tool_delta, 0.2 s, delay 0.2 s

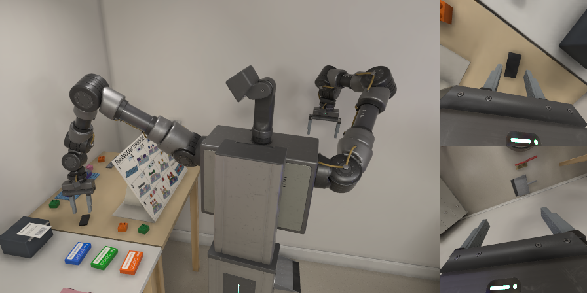R 488 585 1316, 0 100 0, -95 0 30, 110. L -538 781 980, 3 98 -20, -99 0 -16, 47. Base. Camera 833, 1 45 89, 100 -1 0

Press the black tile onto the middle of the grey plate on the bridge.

R500500500 L500498513
